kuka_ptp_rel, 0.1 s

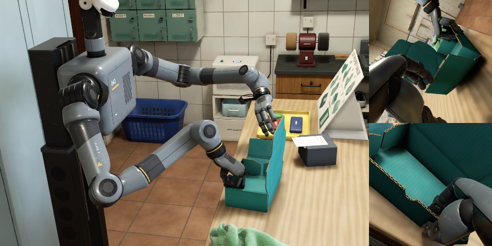R joints 20 33 -37 117 16 -90 51, 527 -130 875, -13 0 -99, 99 -3 -13, 0, tips 16 38 123, 24 52 124, 6 50 122, -14 43 57. L joints 32 54 -25 97 106 -55 -79, 628 159 960, 45 -33 -83, 7 94 -34, 64, tips 17 -6 124, 27 -87 125, 6 -87 125, -13 -40 67. Torso joints 659. Base. Camera 748 -1454 1688, -24 89 -39, 97 24 -5

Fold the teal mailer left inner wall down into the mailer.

R: PTP_REL {A1 -0.13, A2 0.07, A3 0.03, A4 0.14, A5 -0.03, A6 0.04, A7 0.01}
R: GRIP(0.6)
L: PTP_REL {A1 -1.18, A2 -1.76, A3 0.61, A4 -1.26, A5 1.29, A6 0.30, A7 -2.11}
L: GRIP(66.9)
